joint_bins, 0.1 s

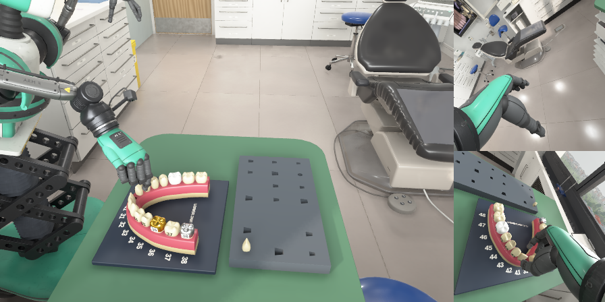R joints 37 127 -31 133 69 -56 92, 437 -454 91, 0 -1 -100, 67 -74 1, 16, tips 15 25 125, 15 69 125, 7 43 74, -10 40 66, -22 39 60. L joints 9 76 60 118 87 -105 16, 408 435 279, 0 0 -100, -100 0 0, 96, tips 15 12 123, 21 -106 124, 4 -106 125, -13 -107 122, -28 -104 102. Torso joints 112. Base. Camera 510 -1103 584, 18 82 -55, 98 -22 -1

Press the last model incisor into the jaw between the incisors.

124 126 132 116 136 134 112 43 128 128 128 128 128 128 128 128 128 128 128 128 128 128 128 128 128 128 128 128 128 128 255 128 128 128 128 128 128 128 128 128 128 128 128 128 128 128 128 128 128 128
